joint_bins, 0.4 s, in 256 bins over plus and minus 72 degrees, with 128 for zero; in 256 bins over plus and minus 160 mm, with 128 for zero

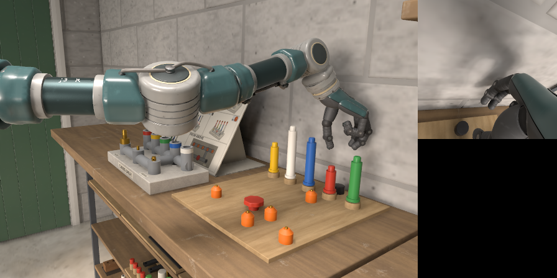R joints 103 106 -76 38 -131 68 -141, 81 -921 133, 11 -5 -99, -27 -96 2, 38, tips 15 20 124, 24 73 125, 7 73 125, -10 40 66, -21 39 60. Torso joints 625. Base. Camera -563 -398 322, 93 -29 -23, -30 -95 0

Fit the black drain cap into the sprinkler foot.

129 129 120 128 132 124 130 102 128 128 128 128 128 128 128 128 128 128 128 128 128 128 128 128 128 128 128
